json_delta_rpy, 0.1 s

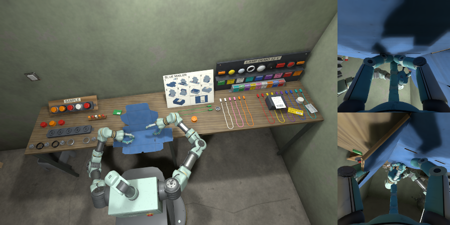R 565 -75 908, 3 85 -52, -98 12 15, 86, tips 0 -52 147, 44 25 147, -44 26 147. L 514 87 867, 0 -77 -64, 87 32 -38, 4, tips 0 9 144, 8 -5 144, -10 -6 146. Base. Camera -188 -295 2238, 55 4 -83, -9 -99 -10

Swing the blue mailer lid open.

{"right": {"position": {"x": -6.1, "y": 0.5, "z": -0.5}, "rotation": {"roll": 0.9, "pitch": -2.8, "yaw": 1.5}}, "left": {"grip": 0.07, "index": {"index_x": 1.2, "index_y": -0.3, "index_z": 0.0}}}
